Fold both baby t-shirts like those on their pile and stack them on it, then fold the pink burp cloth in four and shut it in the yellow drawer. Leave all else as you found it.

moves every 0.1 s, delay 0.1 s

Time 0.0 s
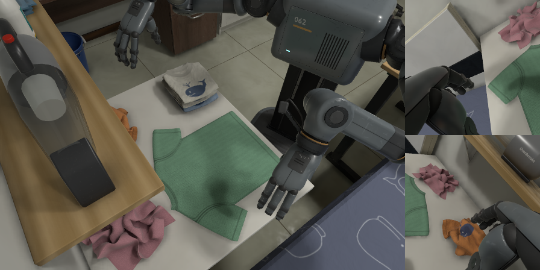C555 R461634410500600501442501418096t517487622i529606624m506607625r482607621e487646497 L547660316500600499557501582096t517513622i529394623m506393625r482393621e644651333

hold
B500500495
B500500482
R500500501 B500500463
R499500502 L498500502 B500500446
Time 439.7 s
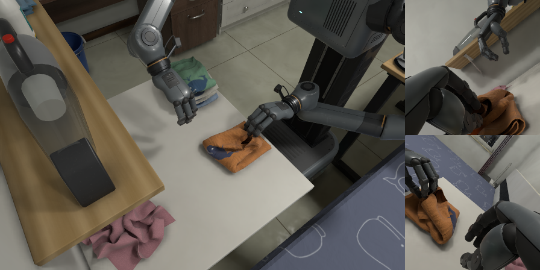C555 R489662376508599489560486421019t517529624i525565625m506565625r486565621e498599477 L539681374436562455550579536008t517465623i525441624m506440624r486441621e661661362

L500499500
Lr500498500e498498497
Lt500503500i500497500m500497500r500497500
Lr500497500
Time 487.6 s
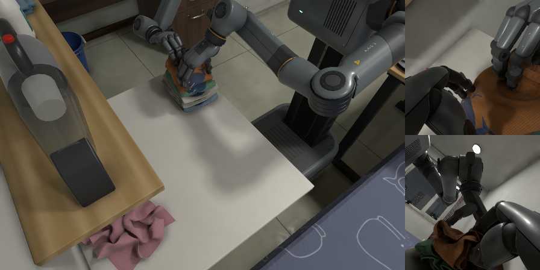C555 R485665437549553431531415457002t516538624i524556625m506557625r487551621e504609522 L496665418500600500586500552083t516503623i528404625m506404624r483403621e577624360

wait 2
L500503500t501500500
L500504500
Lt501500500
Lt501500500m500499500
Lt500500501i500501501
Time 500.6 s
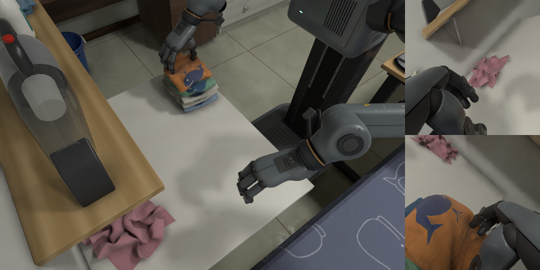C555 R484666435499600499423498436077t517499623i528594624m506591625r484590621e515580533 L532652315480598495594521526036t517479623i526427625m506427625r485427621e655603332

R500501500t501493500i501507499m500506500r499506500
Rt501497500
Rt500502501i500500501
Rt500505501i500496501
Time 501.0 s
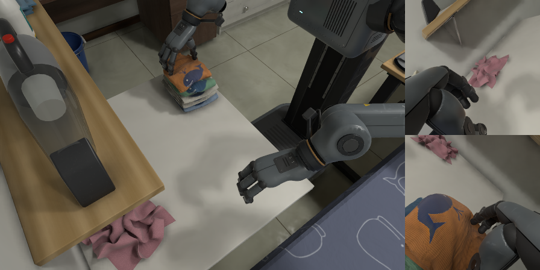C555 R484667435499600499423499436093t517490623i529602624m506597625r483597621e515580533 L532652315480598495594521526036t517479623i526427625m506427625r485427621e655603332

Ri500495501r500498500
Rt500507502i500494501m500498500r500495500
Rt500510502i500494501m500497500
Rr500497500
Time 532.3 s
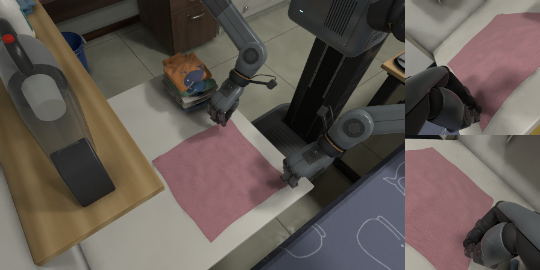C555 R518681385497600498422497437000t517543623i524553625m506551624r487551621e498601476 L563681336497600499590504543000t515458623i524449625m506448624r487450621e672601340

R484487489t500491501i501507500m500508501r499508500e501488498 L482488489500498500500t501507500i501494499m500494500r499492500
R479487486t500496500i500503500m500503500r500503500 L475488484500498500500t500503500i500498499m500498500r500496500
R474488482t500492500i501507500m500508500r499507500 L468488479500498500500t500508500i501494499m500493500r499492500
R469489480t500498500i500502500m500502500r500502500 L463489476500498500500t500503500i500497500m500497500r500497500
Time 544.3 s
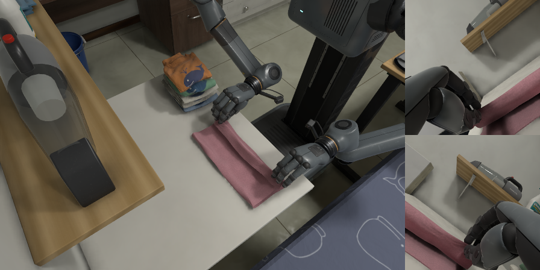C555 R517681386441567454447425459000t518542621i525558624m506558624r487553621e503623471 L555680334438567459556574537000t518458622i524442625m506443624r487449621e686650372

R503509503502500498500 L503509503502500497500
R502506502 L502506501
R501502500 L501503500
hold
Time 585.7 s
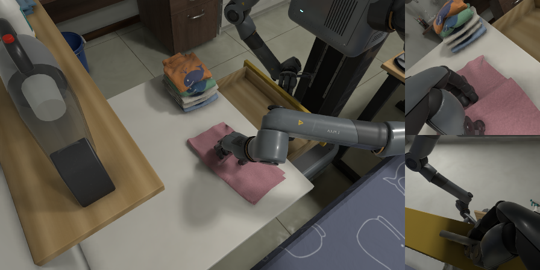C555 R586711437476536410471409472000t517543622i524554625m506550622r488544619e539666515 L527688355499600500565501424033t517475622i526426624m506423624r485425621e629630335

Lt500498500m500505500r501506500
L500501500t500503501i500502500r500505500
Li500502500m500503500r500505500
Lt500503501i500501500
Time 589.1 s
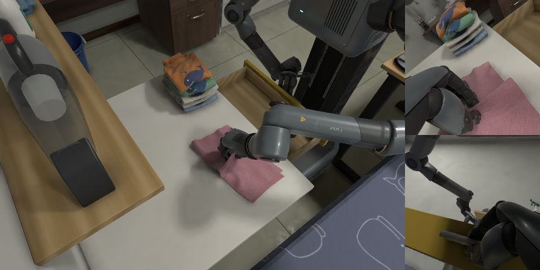C555 R586711437476536410470409472000t517543622i524554626m506550622r488544620e539666515 L527684355500600500565500424000t518458621i525442624m506441624r487445621e629629334

L500484500t501489496r500501500
Rt506528485i498477489 L500483501i499510497r500501500
L500482501500501500500m500505498r500502500
L500482500
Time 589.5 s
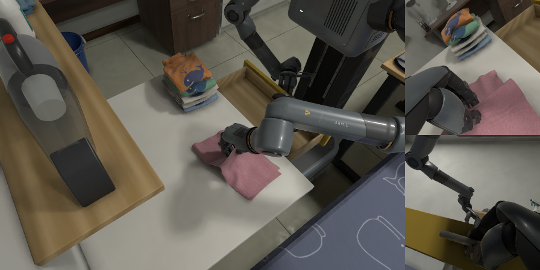C555 R586711437476536410470409472000t517543622i524554626m506550622r488544620e539666515 L527678355500600500565500424000t518458622i525442624m506442624r487446621e630626333

L500482500t501488495i499510496
L500481500
L500481500500501499500
L500481500
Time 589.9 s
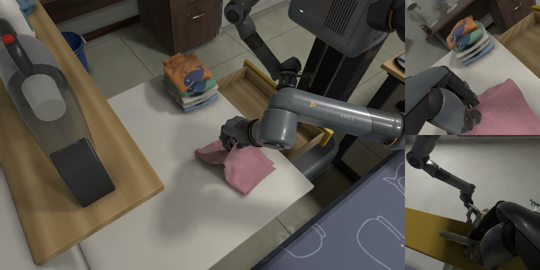C555 R586711437476536410470409472000t517543622i524554625m506550621r488544619e539666515 L527670355500600500564501423000t518458622i524442625m506442624r487447621e629623332

L500482501
L500483501
L500484500e499491498
L500485500500501500500
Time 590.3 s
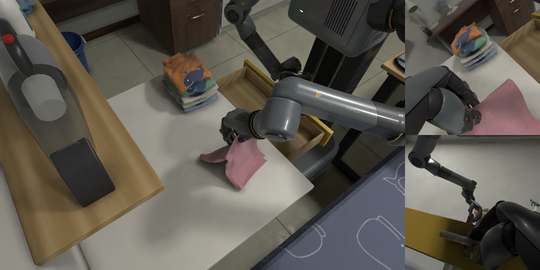C555 R586711437476536410470409472000t517543622i524554625m506550621r488544619e539666515 L527661355500600500563500423000t518458622i524442625m506442624r487447621e629621332

L500486500
L500487500
L500488500
L500490501
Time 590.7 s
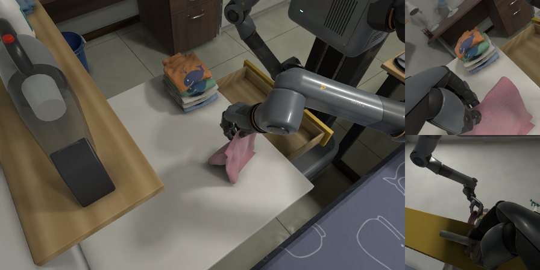C555 R586711437476536410470409472000t517543622i524554625m506550621r488544619e539666515 L527655355500600500563500422000t518458622i524442625m506442624r487447621e628618331

L500493501
L500496500
L500498500
hold
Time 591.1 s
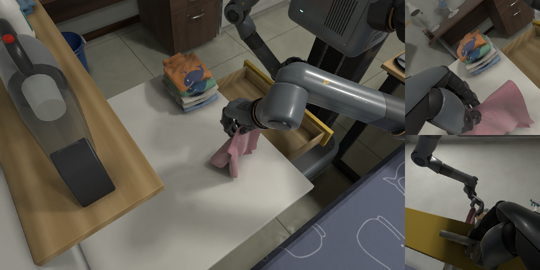C555 R586711437476536410470409472000t517543622i524554625m506550621r488544619e539666515 L527652355500600500563500422000t518458622i524442625m506442624r487447621e628617331

hold
hold
hold
hold
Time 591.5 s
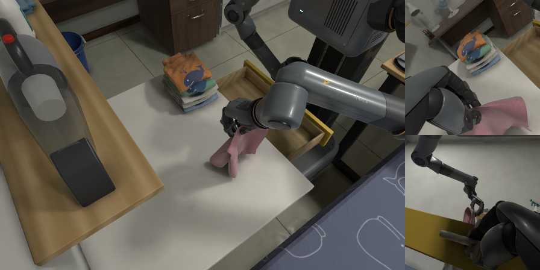C555 R586711437476536410470409472000t517543622i524554625m506550621r488544619e539666515 L527652355500600500563500422000t518458622i524442625m506442624r487447621e628617331

hold
hold
hold
hold
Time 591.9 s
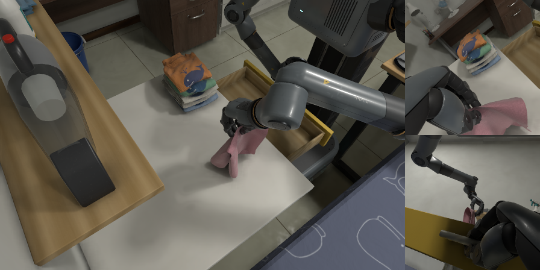C555 R586711437476536410470409472000t517543622i524554625m506550621r488544619e539666515 L527652355500600500563500422000t518458622i524442625m506442624r487447621e628617331

hold
hold
hold
hold
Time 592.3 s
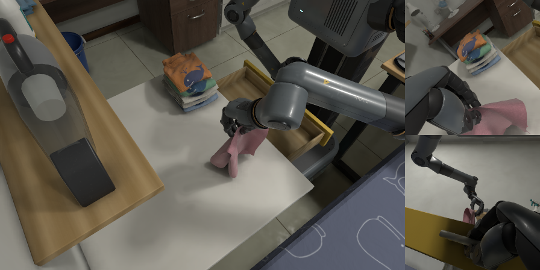C555 R586711437476536410470409472000t517543622i524554625m506550621r488544619e539666515 L527652355500600500563500422000t518458622i524442625m506442624r487447621e628617331

hold
hold
hold
hold
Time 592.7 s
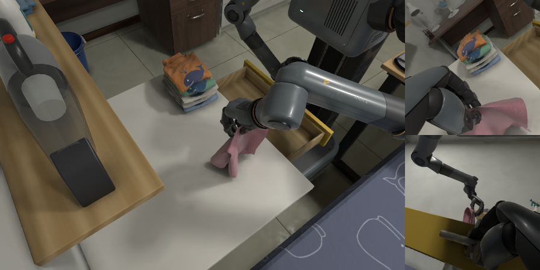C555 R586711437476536410470409472000t517543622i524554625m506550621r488544619e539666515 L527652355500600500563500422000t518458622i524442625m506442624r487447621e628617331

hold
hold
hold
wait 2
L503499506
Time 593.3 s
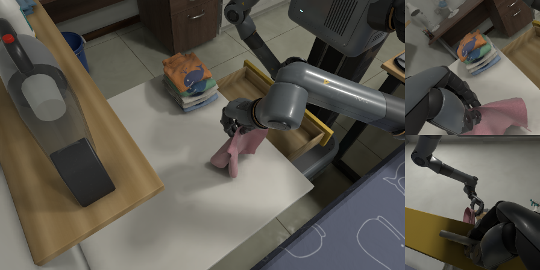C555 R586711437476536410470409472000t517543622i524554625m506550621r488544619e539666515 L527652355500600500563500422000t518458622i524442625m506442624r487447621e628617331

L506498512
L508498516
L509498517500501500500
L510498519
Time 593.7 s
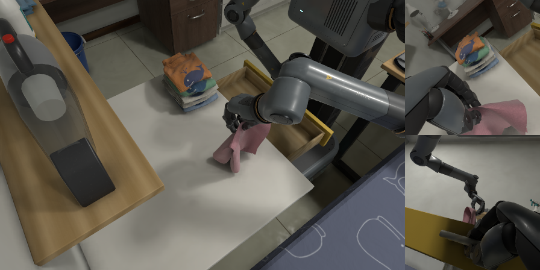C555 R586711437476536410470409472000t517543622i524554625m506550621r488544619e539666515 L529652358500600500563500422000t518458622i524442625m506442624r487447621e630616331

Rt505528485r499506503 L511497521
L512498524500501500500
L512498526
L513499529e507496499
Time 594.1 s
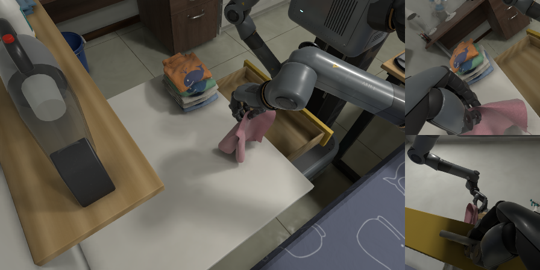C555 R586711437476536410470409472000t517543622i524554625m506550621r488544619e539666515 L533651366500600500562500421000t518458622i524442625m506442624r487447621e633616330

L513499530500501500500
L514499532
L515500534501501500500
L517501536500502500500
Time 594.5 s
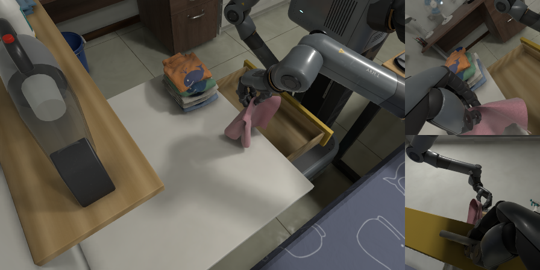C555 R586711437476536410470409472000t517543622i524554625m506550621r488544619e539667515 L539651380500600500561500421000t518458622i524442625m506442624r487447621e635615330

L517501537500502500500
L514501538
L512501537501502500500
L508501531500502500500e485544512
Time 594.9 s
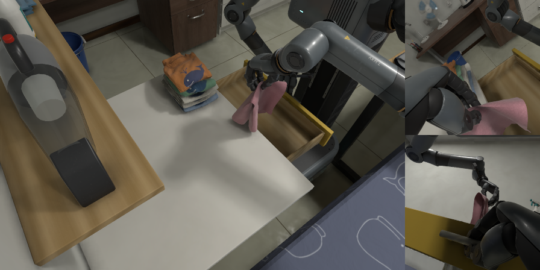C555 R586711437476536410470409472000t517543622i524554625m506550621r488544619e539667515 L546651396500600500559500419000t518458622i524442625m506442624r487447621e635616330

L503501524e479586531
L500501518e477599551
L499501518e477581559
L497504525500500500500e479545543
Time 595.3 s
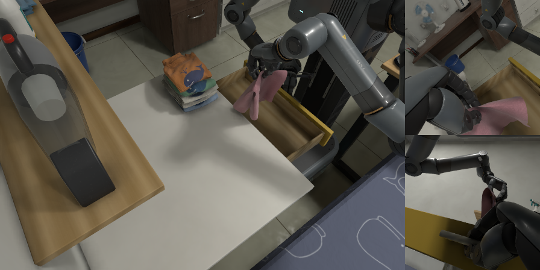C555 R586711437476536410470409472000t517543622i524554625m506550621r488544619e539667515 L548652407500600500558500418000t518458622i524442625m506442624r487447621e627645343

L495507532e480517522
L492511535
L490513534
L489514532
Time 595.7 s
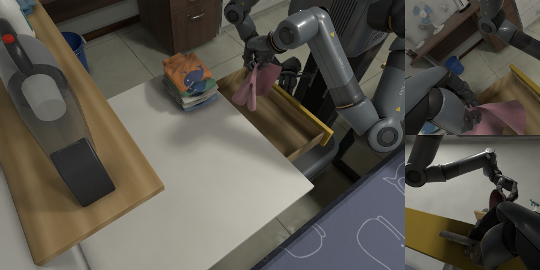C555 R586711437476536410470409472000t517543622i524554625m506550621r488544619e539667515 L546655420500600500558500418000t518458622i524442625m506442624r487447621e618657355

L489514528
L489515523
L489516519501500501500
L491517516502500501500
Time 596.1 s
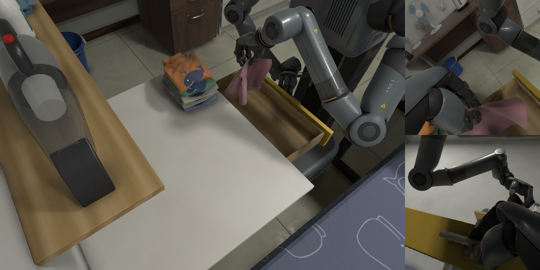C555 R586711437476536410470409472000t517543622i524554625m506550621r488544619e539667515 L541662432500600500558500418000t518458622i524442625m506442624r487447621e611659360

L492517514502499502500
L493517512502499502500
L494516509502500502500
L495515508
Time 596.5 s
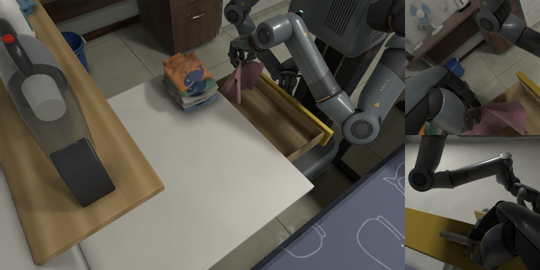C555 R586711437476536410470409472000t517543622i524554625m506550621r488544619e539667515 L537669438499600502558503419000t518458622i524442625m506442624r487447621e611661363

L496512506501500501500
L498506504
hold
hold
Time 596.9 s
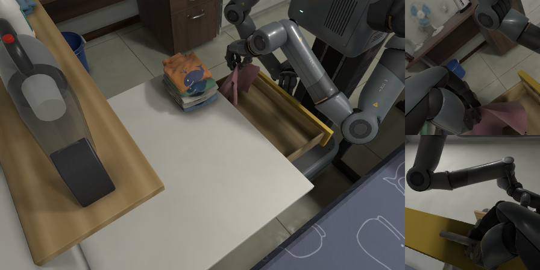C555 R586711437476536410470409472000t517543622i524554625m506550621r488544619e539667515 L535674440497600504558505419000t518458622i524442625m506442624r487447621e612662365

L500499500
hold
hold
hold
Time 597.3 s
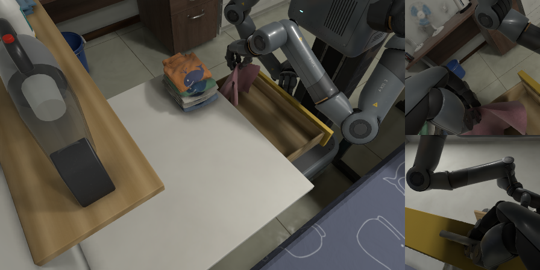C555 R586711437476536410470409472000t517543622i524554625m506550621r488544619e539667515 L535674441497600504558505419000t518458622i524442625m506442624r487447621e612662365

hold
hold
hold
hold
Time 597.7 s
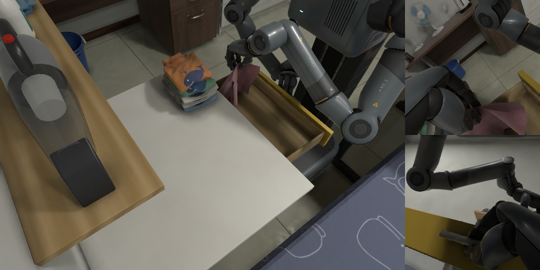C555 R586711437476536410470409472000t517543622i524554625m506550621r488544619e539667515 L535674441497600504558505419000t518458622i524442625m506442624r487447621e612662365

L501505499501500500500
L503509497501500501500
L504510495501500501500
L504509494501500501500
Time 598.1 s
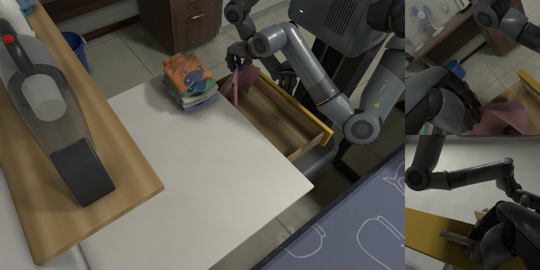C555 R586711437476536410470409472000t517543622i524554625m506550621r488544619e539667515 L536676440497600505558506419000t518458622i524442625m506442624r487447621e614663364

L505507493502500501500
L507505491502500501500
L509504489502500502500
L510505487e522501495
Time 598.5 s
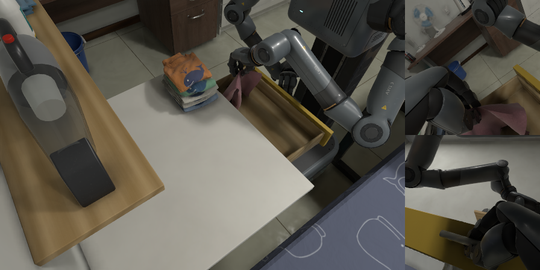C555 R586711437476536410470409472000t517543622i524554625m506550621r488544619e539667515 L538679437495600508558509419000t518458622i524442625m506442624r487447621e620664362

L510505486502500501500
L510505486502500501500
L510506486502500502500
L510507487502500502500
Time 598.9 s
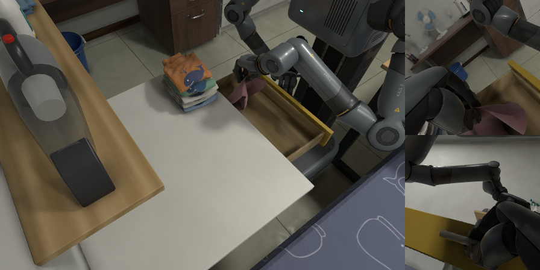C555 R586711437476536410470409472000t517543622i524554625m506550621r488544619e539666515 L542681432493599510558512419000t518458622i524442625m506442624r487447621e630663360

L509509488503500501500
L508510489503500502500
L508511489502500502500
L509512489502500502500
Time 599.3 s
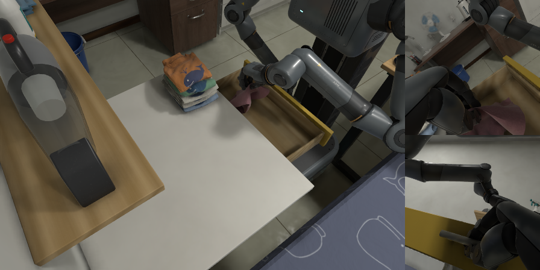C555 R586711437476536410470409472000t517543622i524554625m506550621r488544619e539666515 L546685425490598514557518420000t518458622i524442625m506442624r487447621e640662358

L508512489502500501500
L508512489502500501500
L508511489503500502500
L508511489503500502500
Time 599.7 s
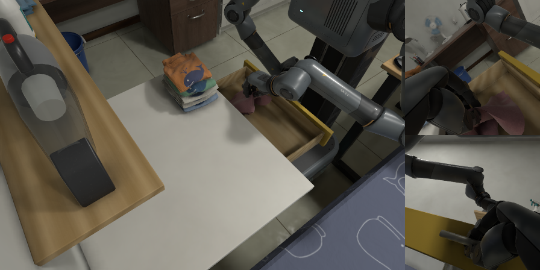C555 R586711437476536410470409472000t517543622i524554625m506550621r488544619e539666515 L549690421487598517557522420000t518458622i524442625m506442624r487447621e648660356

Ri498476489r499507503 L508511490502500501500
L507510490502500501500
L506509490502500502500
L507510491
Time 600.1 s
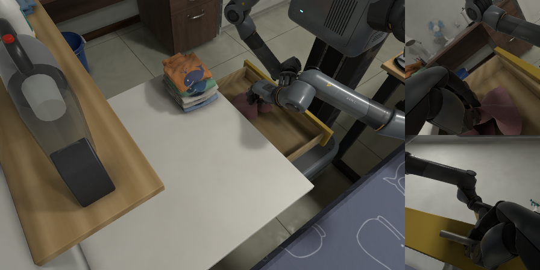C555 R586711437476536410470409472000t517543622i524554626m506550621r488544619e539666515 L553695416485597521556526421000t518458622i524442625m506442624r487447621e655657355

L507509492501500501500
L506509492502500501500
L505509492502500501500
L505508493501500501500
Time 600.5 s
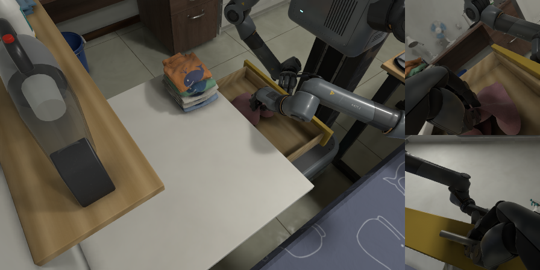C555 R586711437476536410470409472000t517543622i524554626m506550621r488544619e539666515 L555699412483596524556529422000t518458622i524442625m506442624r487447621e660654354

hold
L501501499
hold
hold
L501502498501500500500
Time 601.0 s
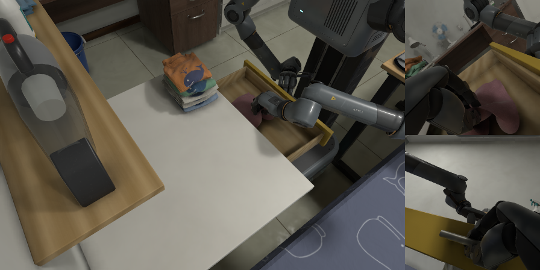C555 R586711437476536410470409472000t517543622i524554626m506550621r488544619e539666515 L557701410482595525555531422000t518458622i524442625m506442624r487447621e662653354

L503505496501500501500
L503506495501500501500
L503506494502500501500
L504507493502500501500
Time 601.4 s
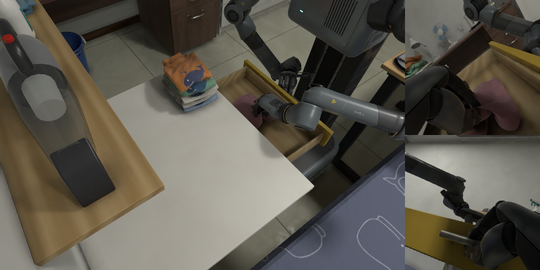C555 R586711437476536410470409472000t517543622i524554626m506550621r488544619e539666515 L557703409481595526555532423000t518458622i524442625m506442624r487447621e663652354

L504507493501500501500
L504507493501500501500
L505507492502500502500
L506508492502500502500
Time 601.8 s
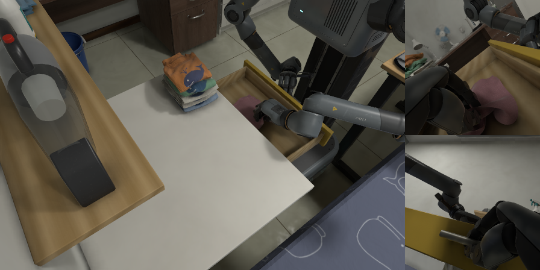C555 R586711437476536410470409472000t517543622i524554626m506550621r488544619e539666515 L559705406480594528554535424000t518458622i524442625m506442624r487447621e665651354

L505508491502500501500
L505507491502500501500
Rr499508504 L506507491502500501500
L506505491502500501500
